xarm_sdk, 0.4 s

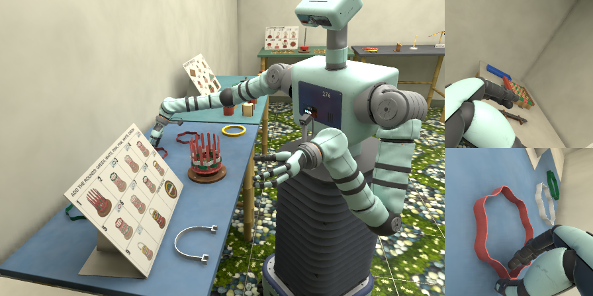R 520 -607 22, 24 -28 -93, 76 65 0, 26, tips 17 24 105, 17 53 105, 3 73 105. L 503 199 295, 80 -58 -15, -58 -81 -3, 81, tips 13 10 103, 18 -89 104, 3 -89 105. Base. Camera 841 657 641, -43 -78 -46, -86 50 -5
right.set_servo_cartesian([520.0, -607.2, 21.7, 179.9, 21.7, 130.3])
right.set_gripper_position(277)
right.move_thumb(17.4, 24.5, 104.8)
right.move_index(17.5, 53.4, 105.3)
right.move_middle(3.5, 73.4, 105.4)
left.set_servo_cartesian([503.0, 198.9, 294.8, -168.8, -81.4, -46.9])
left.set_gripper_position(850)
left.move_thumb(12.7, 10.3, 103.3)
left.move_index(17.8, -89.0, 104.3)
left.move_middle(3.4, -89.5, 105.3)
base.move(0.0, 0.0, 0.0)

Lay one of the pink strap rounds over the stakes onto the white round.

right.set_servo_cartesian([520.2, -607.0, 16.3, 180.0, 21.8, 130.4])
right.set_gripper_position(279)
right.move_thumb(17.3, 24.6, 104.8)
right.move_index(17.7, 53.9, 105.2)
right.move_middle(3.4, 73.7, 105.3)
left.set_servo_cartesian([503.0, 198.7, 294.7, -168.8, -81.5, -46.9])
